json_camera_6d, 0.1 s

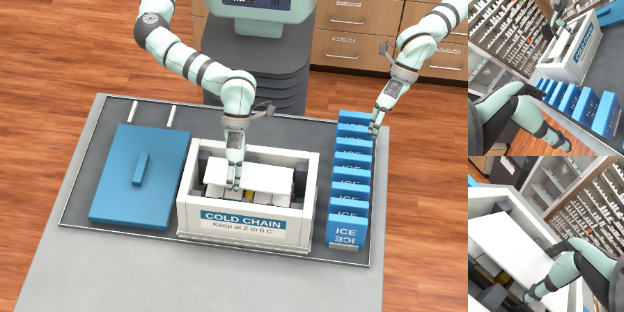R 7 40 1837, 0 65 76, -16 75 -64, 76, tips 12 -6 104, 18 82 106, 4 82 106. L 354 -87 1878, -1 64 77, 55 -64 54, 81, tips 13 11 103, 17 -88 105, 3 -89 106. Base. Camera 1579, 0 -65 -76
{"right": {"position": [0.007, 0.040, 1.837], "rotation": [0.987, 0.124, -0.102, -0.161, 0.752, -0.639], "gripper": 0.076, "thumb": [0.012, -0.006, 0.104], "index": [0.018, 0.082, 0.106], "middle": [0.004, 0.082, 0.106]}, "left": {"position": [0.354, -0.087, 1.878], "rotation": [-0.837, -0.423, 0.348, 0.547, -0.638, 0.541], "gripper": 0.081, "thumb": [0.013, 0.011, 0.103], "index": [0.017, -0.088, 0.105], "middle": [0.003, -0.089, 0.106]}, "base": [0.000, 0.000, 0.000]}

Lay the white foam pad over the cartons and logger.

{"right": {"position": [0.007, 0.042, 1.837], "rotation": [0.987, 0.119, -0.108, -0.161, 0.750, -0.642], "gripper": 0.061, "thumb": [0.013, -0.001, 0.106], "index": [0.018, 0.082, 0.106], "middle": [0.004, 0.082, 0.105]}, "left": {"position": [0.354, -0.087, 1.878], "rotation": [-0.837, -0.422, 0.348, 0.547, -0.638, 0.542], "gripper": 0.080, "thumb": [0.013, 0.011, 0.104], "index": [0.017, -0.089, 0.105], "middle": [0.003, -0.090, 0.106]}, "base": [0.000, 0.000, 0.000]}
